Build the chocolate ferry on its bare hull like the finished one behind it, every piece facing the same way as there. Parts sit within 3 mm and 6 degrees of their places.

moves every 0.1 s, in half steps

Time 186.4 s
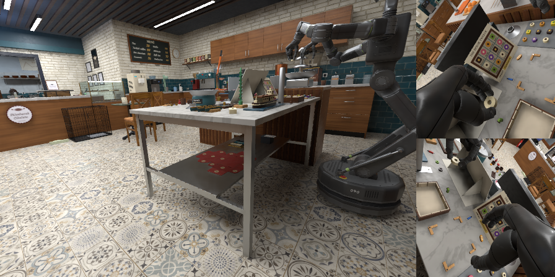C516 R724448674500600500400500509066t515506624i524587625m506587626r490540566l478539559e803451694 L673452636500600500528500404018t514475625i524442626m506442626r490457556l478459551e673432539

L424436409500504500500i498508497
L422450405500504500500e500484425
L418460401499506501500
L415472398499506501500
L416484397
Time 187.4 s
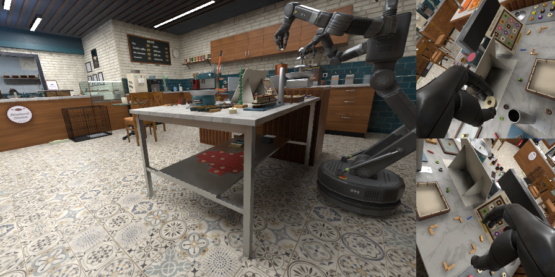C516 R724448673500600500400500509066t515506624i524587625m506587626r490540566l478539559e803451694 L632443586501600500520500402018t514475625i524442626m506443626r490457556l478459551e676432508

L438582423499506501500
L450602437500506500500
L461610451500504500500
L470620462499504501500
L477624469499506501500
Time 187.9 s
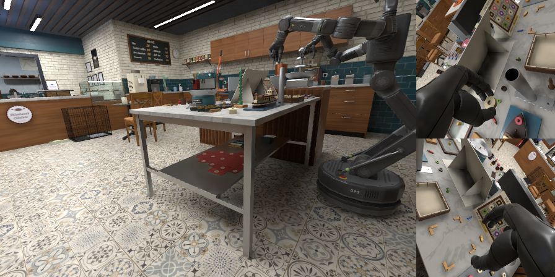C516 R724448673500600500400500509066t515506624i524587625m506587626r490540566l478539559e802452694 L620469570501600500516500401018t514475625i524442626m506443626r490457556l478459551e679439500

L483626478t501488498
L488630483500504500500e508538497
L493630487500504500500e503534506
L494624492500506500500
L499610496
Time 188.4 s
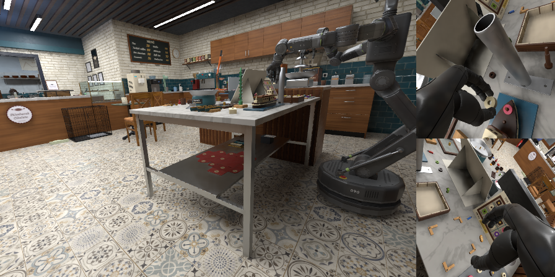C516 R724448673500600500400500509066t515506624i524587625m506587626r490540566l478539559e802451694 L616501566501600499511499401018t514475625i524442626m506443626r490457556l478459551e680449500

L501588499
L501562499500502503500
L503538500
L503516500
L503504500500500500500
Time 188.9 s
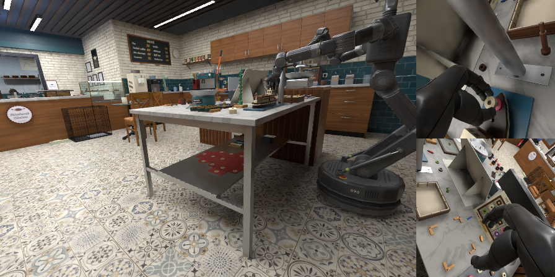C516 R724448673500600500400500509066t515506624i524587625m506587626r490540566l478539559e802451694 L616516566500600500510500400018t514475625i524442626m506443626r490457556l478459551e681455503

hold
hold
hold
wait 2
L506496503
hold
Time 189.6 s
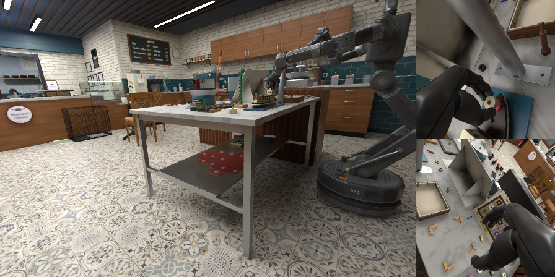C516 R724448673500600500400500509066t515506624i524587625m506587626r490540566l478539559e802451694 L616516566500600500510500400018t514475625i524442626m506443626r490457556l478459551e680455503

L504496501
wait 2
L501498501
L499502501
L499506501501500501500
L500508500
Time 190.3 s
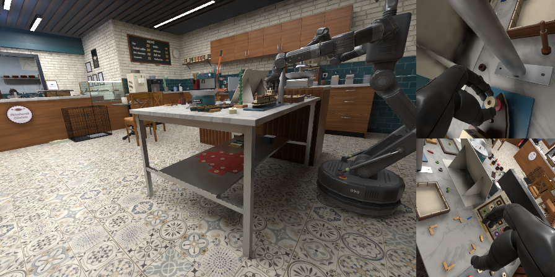C516 R724448673500600500400500509066t515506624i524587625m506587626r490540566l478539559e802451694 L616517566500600500510500400018t514475625i524442626m506443626r490457556l478459551e680455504

L501508499
L503506500
L501504501
L501506501
L503506500
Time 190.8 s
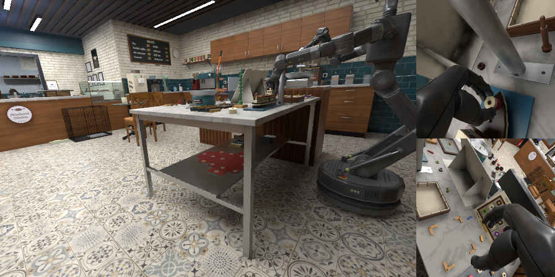C516 R724448673500600500400500509066t515506624i524587625m506587626r490540566l478539559e802451694 L615520566500600500510500400018t514475625i524442626m506443626r490457556l478459551e680457505

L503506500
L503504500
L503502500
L503500500
hold
hold
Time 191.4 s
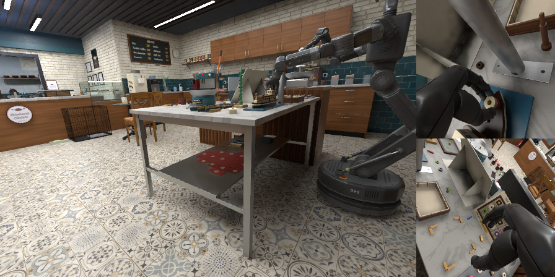C516 R724448673500600500400500509066t515506624i524587625m506587626r490540566l478539559e802451694 L616521566500600500510500400018t514475625i524442626m506443625r490457556l478459551e681457505

hold
Lt502488497i499506498
Lt501494499i500503499m500502499
L503496500t500501500i499500500m500499500
Li500499500
L503494500t500501500i500498500m500498500
L503486500t500502500i500498500m500498500
L503474500t500503500i500497500m500497500
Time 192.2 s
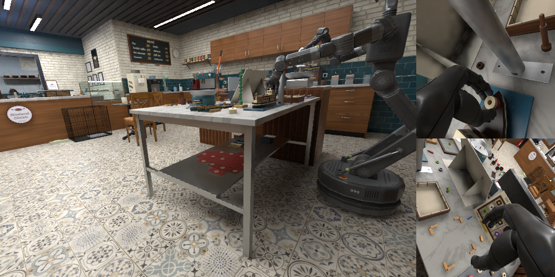C516 R724448673500600500400500509066t515506624i524587625m506587626r490540566l478539559e802451694 L616520566500600500510500400023t514478625i524439626m506440626r490457556l478459551e681457505

L503456500500496500500t501506500i500489500m500489500r500502504l501502502
L504438501500490500500t501503500m500489500r500501504l500502505
L504410501500480500500t501499499r501503504l500502505
L506388503500474500500t500497499r500501505l500500502e504450462
L507368504500470500500r500501505l501500502e505444463
